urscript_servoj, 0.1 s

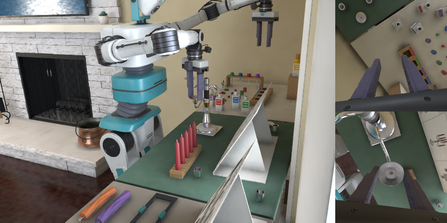R joints 101 16 -93 114 -80 86 38, 328 -10 999, 0 0 -100, 87 -50 0, 54. L joints 123 51 -112 54 -76 106 -111, 519 481 1159, 0 0 -100, -92 39 0, 46. Torso joints 398. Base. Camera 857 -1291 1426, -44 83 -34, 89 45 -5
servoj([1.7614, 0.2832, -1.6310, 1.9968, -1.4027, 1.4934, 0.6546]) # right
rq_move(147) # right
servoj([2.1492, 0.8817, -1.9485, 0.9415, -1.3268, 1.8445, -1.9455]) # left
rq_move(163) # left
set_torso([0.398])
set_base([0.000, 0.000, 0.0000])

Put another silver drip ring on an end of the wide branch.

servoj([1.7507, 0.2828, -1.6407, 1.9993, -1.4176, 1.4848, 0.6574]) # right
rq_move(159) # right
set_base([0.000, 0.000, 0.0001])
